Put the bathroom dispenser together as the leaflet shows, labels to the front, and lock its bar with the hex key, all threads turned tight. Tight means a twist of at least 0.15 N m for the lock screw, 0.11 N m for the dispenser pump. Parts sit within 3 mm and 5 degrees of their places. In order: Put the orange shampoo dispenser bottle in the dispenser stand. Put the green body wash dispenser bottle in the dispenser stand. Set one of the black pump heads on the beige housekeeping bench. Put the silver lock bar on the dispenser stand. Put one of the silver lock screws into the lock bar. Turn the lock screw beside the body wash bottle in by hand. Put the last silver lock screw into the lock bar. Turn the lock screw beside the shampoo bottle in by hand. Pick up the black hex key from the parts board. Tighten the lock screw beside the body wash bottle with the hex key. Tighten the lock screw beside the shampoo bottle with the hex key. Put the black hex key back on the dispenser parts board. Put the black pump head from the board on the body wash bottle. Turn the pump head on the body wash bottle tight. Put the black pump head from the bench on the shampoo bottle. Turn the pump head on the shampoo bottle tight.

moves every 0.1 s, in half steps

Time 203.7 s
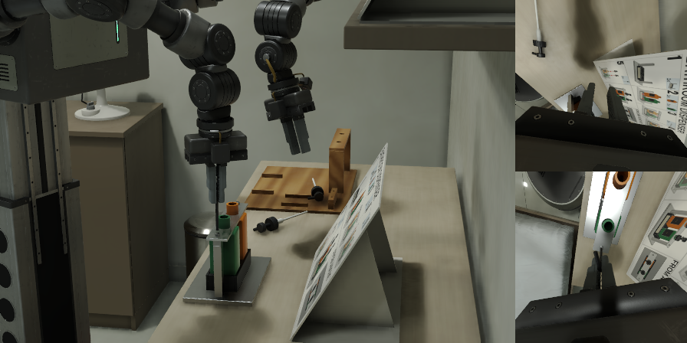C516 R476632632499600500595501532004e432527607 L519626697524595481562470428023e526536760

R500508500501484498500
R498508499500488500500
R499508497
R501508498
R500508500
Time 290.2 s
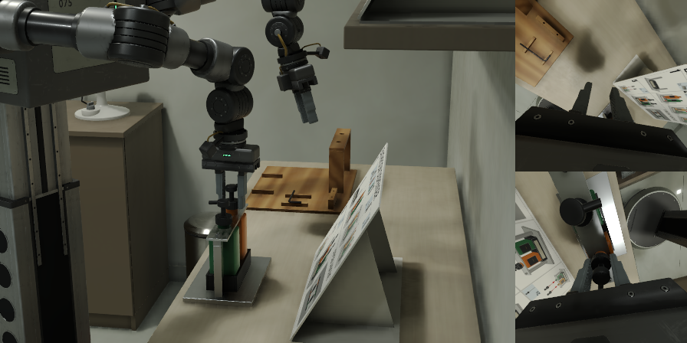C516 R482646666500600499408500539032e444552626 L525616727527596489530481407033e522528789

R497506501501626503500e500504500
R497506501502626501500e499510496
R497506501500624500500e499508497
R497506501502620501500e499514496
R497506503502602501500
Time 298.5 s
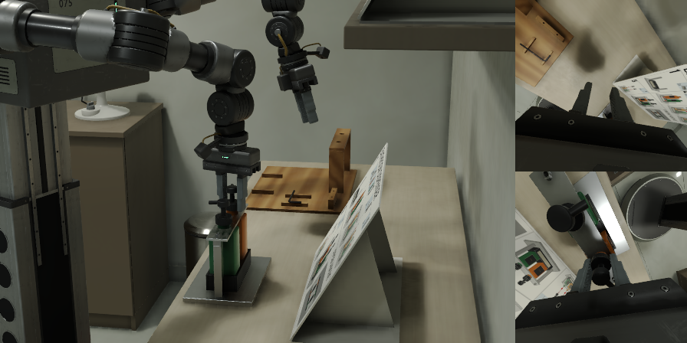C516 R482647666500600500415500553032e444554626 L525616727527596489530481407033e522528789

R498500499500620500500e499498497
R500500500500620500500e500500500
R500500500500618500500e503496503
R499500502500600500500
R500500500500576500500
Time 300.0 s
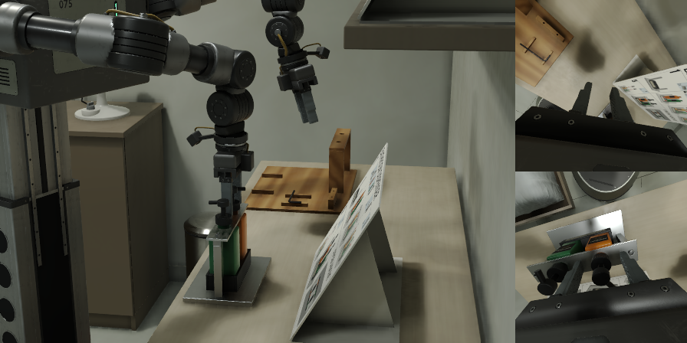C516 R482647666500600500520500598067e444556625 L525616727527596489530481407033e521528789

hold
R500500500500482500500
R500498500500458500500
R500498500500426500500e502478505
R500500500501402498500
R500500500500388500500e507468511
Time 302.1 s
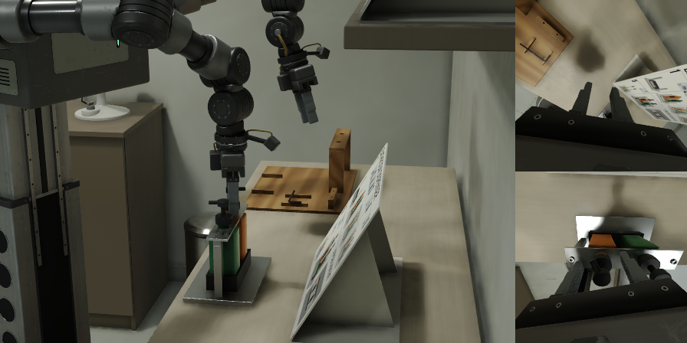C516 R482647666500600500516500401067e446543630 L525616727527596489530481407033e521528789

R498502499500456500500e499504496
hold
R498500499
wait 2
R500500500500500500460
R500500500500500500460
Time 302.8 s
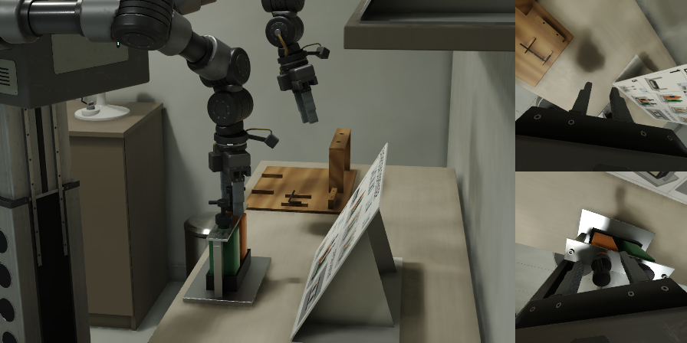C516 R482647666500600500535500406067e445543630 L525616727527596489530481407033e521528789

R500500500500500500460
R500500500500500500460
R500498500500500500460
R500498500500500500490
R500500500500500500490
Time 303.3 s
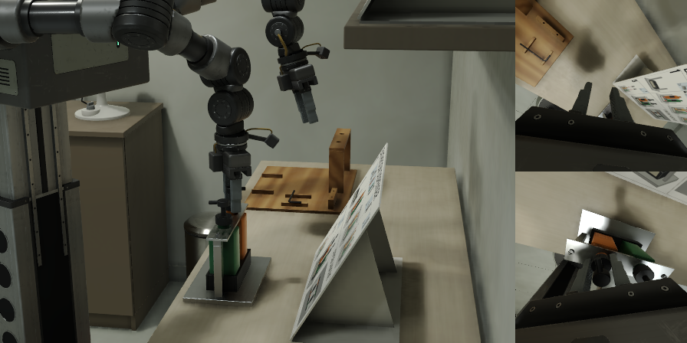C516 R482647666500600500535500406032e446543630 L525616727527596489530481407033e521528789

R498500499500500500490
hold
hold
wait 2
R500500500500522500500
R500500500500548500500
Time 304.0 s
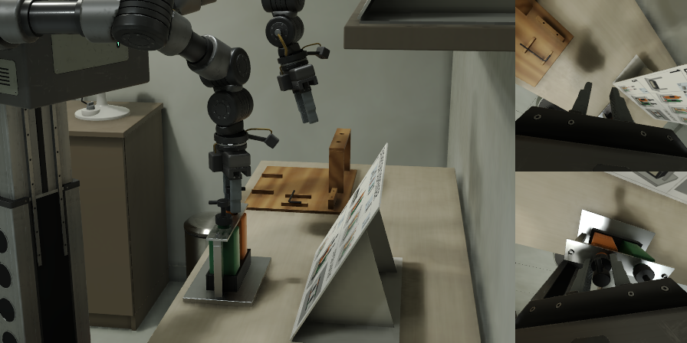C516 R482647666500600500530500405032e445544630 L525616727527596489530481407033e521528789

R500500500500578500500
R500500500500598500500
R500500500502610501500
R500500500500612500500
R497500501500612500500
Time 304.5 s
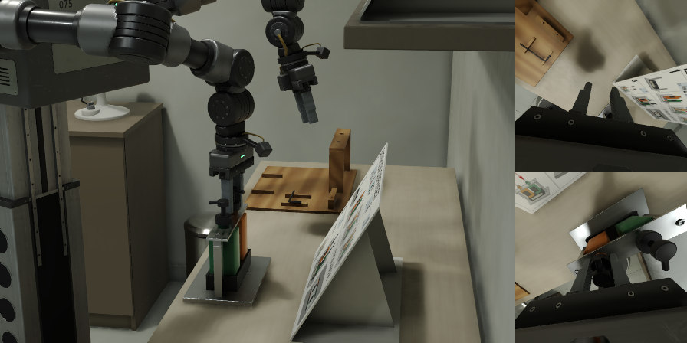C516 R482647666500600500449500414032e444551627 L525616727527596489530481407033e521528789

R497500501500612500500e496522492
R499500502501612498500e498506495
R499500502500614500500e498498499
R499500502500614500500e500504500
R501500503500614500500e501502503
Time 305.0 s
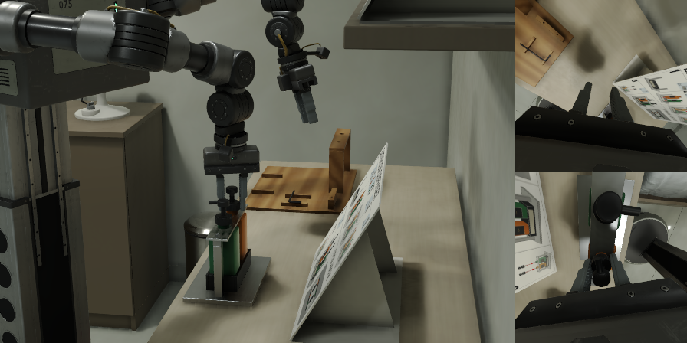C516 R482647665500600499400500496032e444554626 L525616727527596489530481407033e521528789

R501500503501614498500e499504497
R501500503501614498500e502498501
R501500503500612500500e498502499
R502500501500610500500e498498499
R502500501501592498500
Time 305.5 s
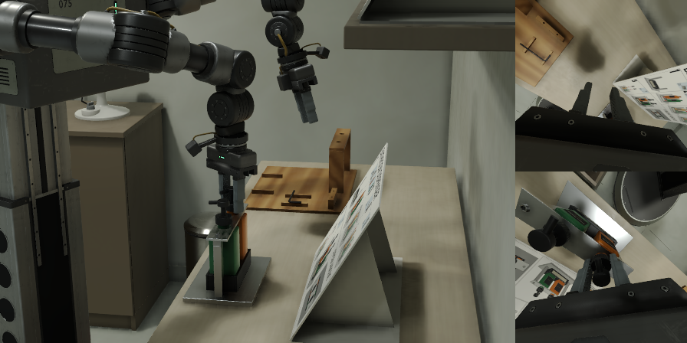C516 R482648666500600500442500581032e444554626 L525616727527596489530481407033e521528789

R502500501501568498500e501502498
R502500501501550498500e499496497
R502500501500540500500e499490502
R502500501500538500500
R502500501501538498500
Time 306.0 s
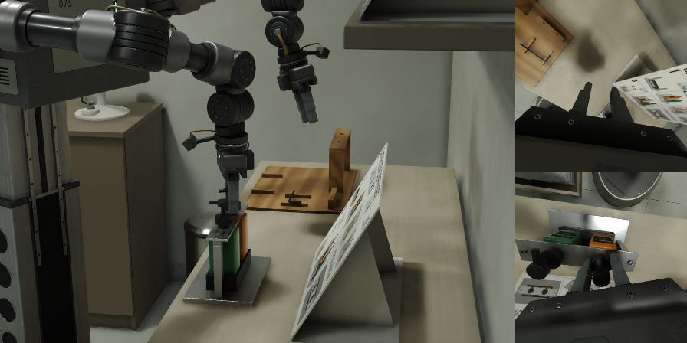C516 R482648666499600500485500599032e444554626 L525616727527596489530481407033e521528789

R502500501501536498500
R502500501501534498500
R502500501500522500500
hold
R502500501501502498500
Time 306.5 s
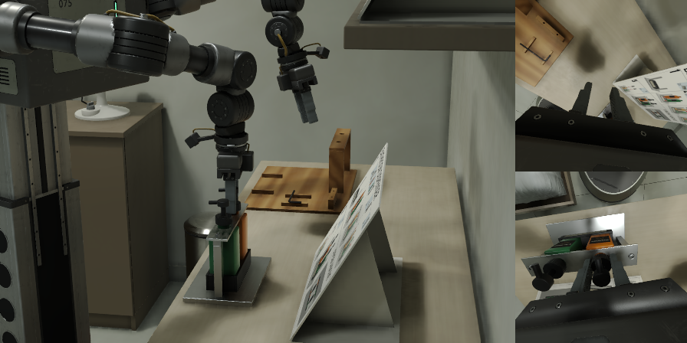C516 R482648666499600500507500600032e444556625 L525616727527596489530481407033e521528789

hold
hold
R502500501501506498500
R502500501501510498500e501498498
hold
R502500501500504500500
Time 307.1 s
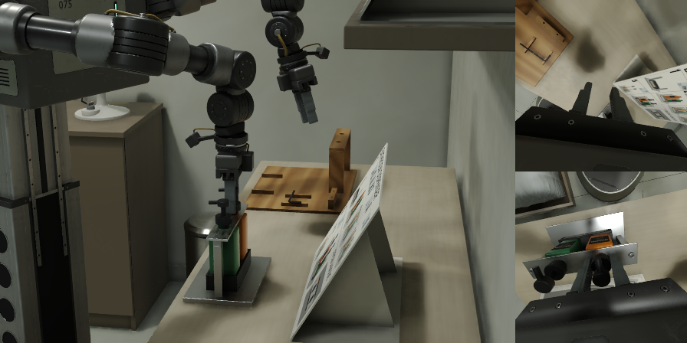C516 R482648666500600500512500599032e444556625 L525616727527596489530481407033e521528789

hold
hold
R500502500
R499504497
R499504497501502498500
R499504497500506500500
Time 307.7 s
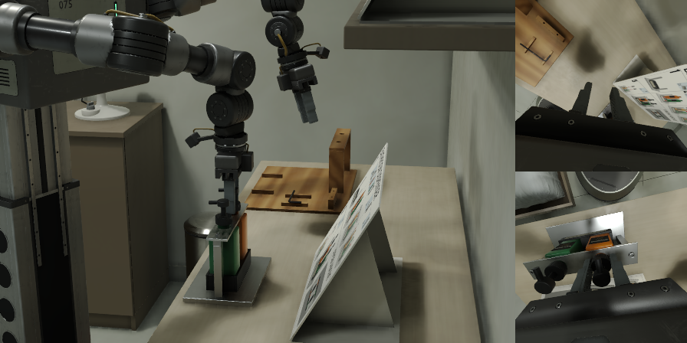C516 R482648666500600500513500599032e443556625 L525616727527596489530481407033e521528789

hold
R500500500500500500500
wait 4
R500500500500500500516
hold
hold
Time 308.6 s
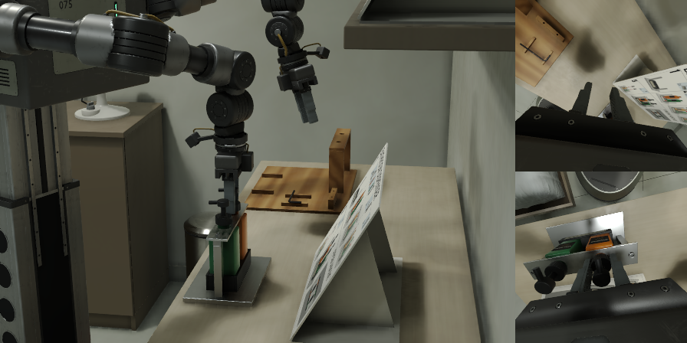C516 R482648666500600500513500599032e443556625 L525616727527596489530481407033e521528789

hold
hold
hold
hold
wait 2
R500492500
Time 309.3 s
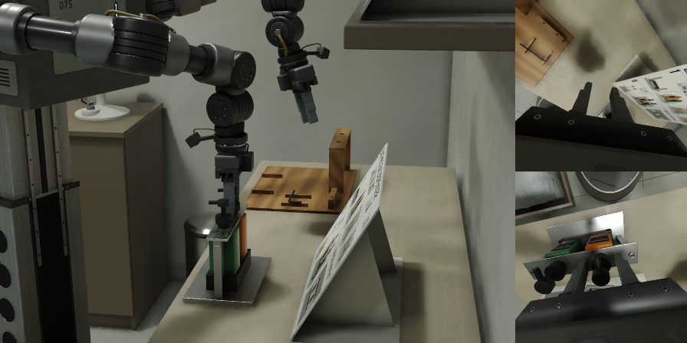C516 R482648666500600500513500599048e443556625 L525616727527596489530481407033e521528789

R500478500
R501454498500498500500e501458496
R499430497500494500500e500428494
R496418499501480498500
R493418502501466498500
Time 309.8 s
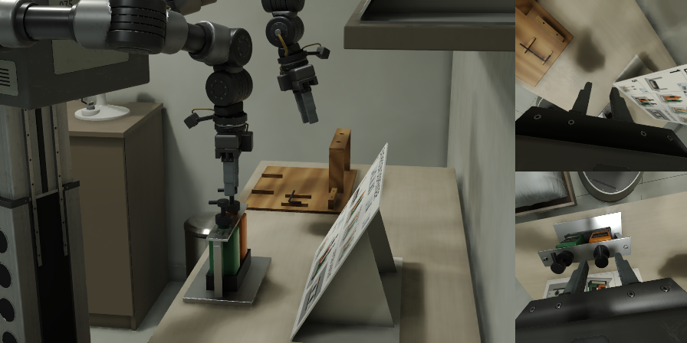C516 R482635665501600500507500600048e443544624 L526616727527596489530481407033e521528789

R491434501499444497500
R489458500499424497500
R487480502497408497500
R485492501497400497500
R485498501498394495500
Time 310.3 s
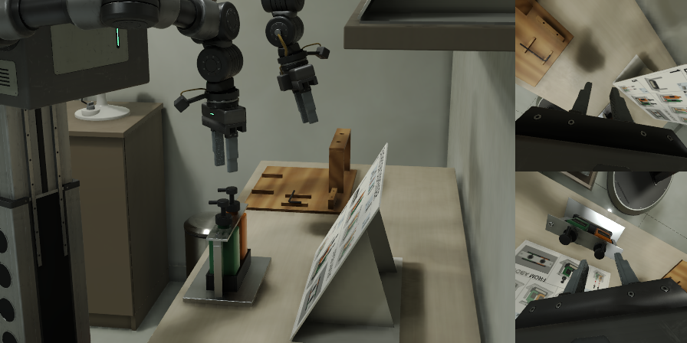C516 R479625666504600500443502582048e441534622 L525616727527596489530481407033e521528789

R485498501496392494500
R485498501494390494500
R485498501493392495500e494472500
R485500501493392495500e493468502
R485500501491392495500e494470504
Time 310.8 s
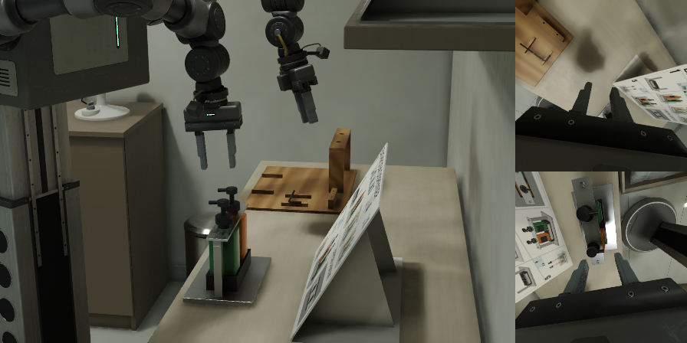C516 R475625666508600500400508500048e439527621 L525616727527596489530481407033e521528789

R484498503491394495500
R484498503489392494500
R483498500489392494500
R485498501487392495500
R485498501487392495500e495472509
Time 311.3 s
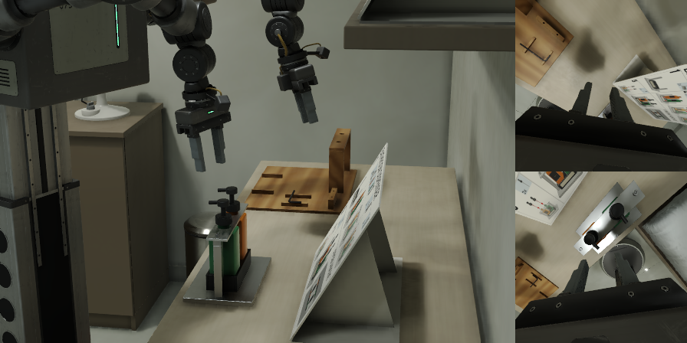C516 R471624667513599500442508419048e438521621 L525616727527596489530481407033e521528789

R485498501487392495500e495472509
R485498501486394493500e494476506
R485498501486392493500e494478506
R483500500483394494500
R485498501481394493500
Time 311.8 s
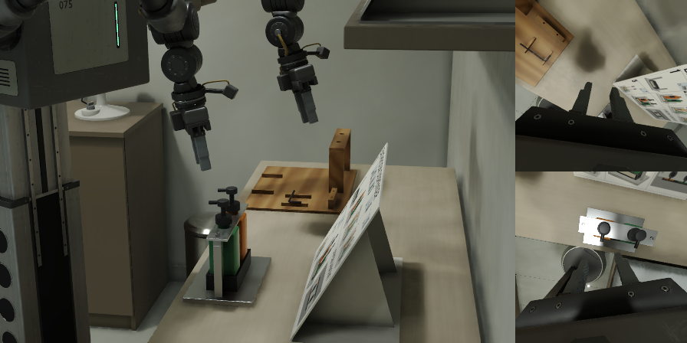C516 R467624667517599501533495406048e437515624 L525616727527596489530481407033e521528789

R485500501481394493500
R485498501480394495500
R485498501479394495500e496480511
R485498499479396493500
R483498500479394495500
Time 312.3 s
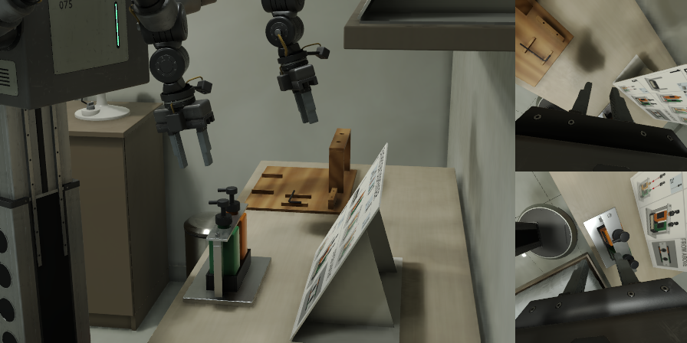C516 R463624667522598501594480473048e436511626 L525616727527596489530481407033e521528789

R485498501477394494500
R485498501475394493500
R485500501475396493500e499506491
R485498501473396493500e500516481
R483500500473396493500e500510487
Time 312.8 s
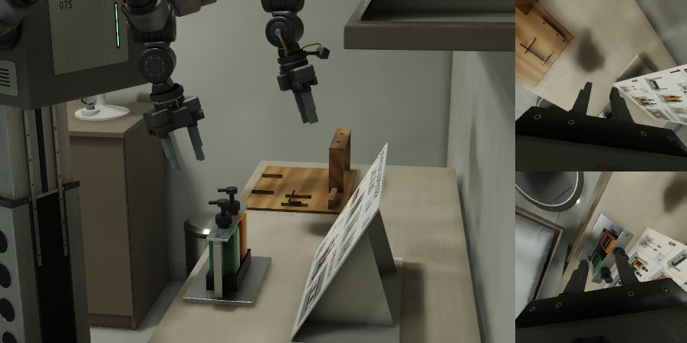C516 R459624668526597502575479563048e435511625 L525616727527596489530481407033e521528789

R485498499475402493500
R487500500475410493500
R491498501480432495500
R493498502486454497500
R496498501494476500500
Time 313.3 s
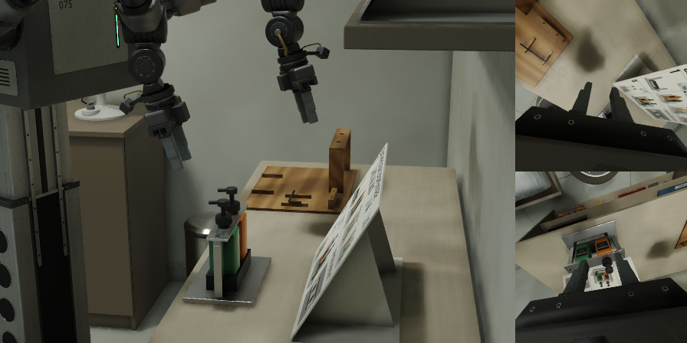C516 R457623668529596502517493598048e435511624 L525616727527596489530481407033e521528789

R498500499498490499500
hold
hold
hold
hold
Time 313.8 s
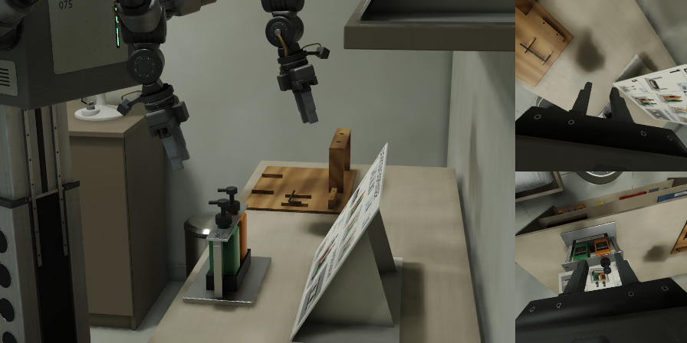C516 R457623668529596503512493599048e435511624 L525616727527596489530481407033e521528789

hold
hold
hold
hold
hold
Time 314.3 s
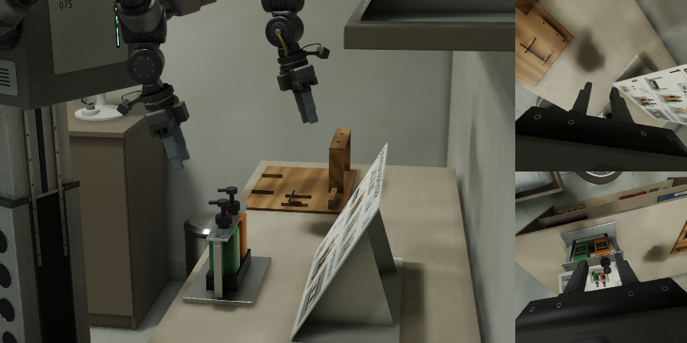C516 R457623668529596503512493599048e435511624 L525616727527596489530481407033e521528789

done
